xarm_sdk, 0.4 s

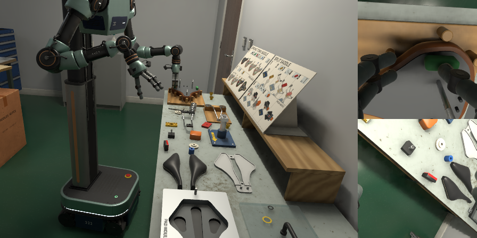R 376 -303 207, 56 -10 -82, 68 -51 52, 126, tips 0 -75 146, 12 74 147, -12 74 147. L 395 345 85, 2 5 -100, -17 98 5, 48, tips 0 33 144, 12 -32 147, -12 -32 147. Base. Camera 653 -1438 557, -11 92 -38, 98 15 9
right.set_servo_cartesian([376.3, -303.4, 207.3, 147.6, -12.4, 60.7])
right.set_gripper_position(850)
right.move_thumb(0.0, -74.9, 145.6)
right.move_index(11.5, 73.7, 146.7)
right.move_middle(-11.5, 73.7, 146.7)
left.set_servo_cartesian([395.4, 345.1, 85.0, 177.3, 1.4, -170.2])
left.set_gripper_position(322)
left.move_thumb(0.0, 32.8, 143.8)
left.move_index(11.5, -32.2, 146.6)
left.move_middle(-11.5, -31.7, 146.6)
base.move(0.0, 0.0, 0.0)

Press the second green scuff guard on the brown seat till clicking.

right.set_servo_cartesian([379.1, -301.2, 207.6, 147.7, -12.2, 60.7])
right.move_index(11.5, 73.6, 146.8)
right.move_middle(-11.5, 73.6, 146.8)
left.set_servo_cartesian([395.0, 345.6, 86.4, 179.8, 0.7, -170.2])
left.set_gripper_position(329)
left.move_thumb(0.0, 33.0, 146.8)
left.move_index(11.5, -32.9, 146.6)
left.move_middle(-11.5, -32.0, 146.6)
base.move(-0.1, 0.1, 0.0)
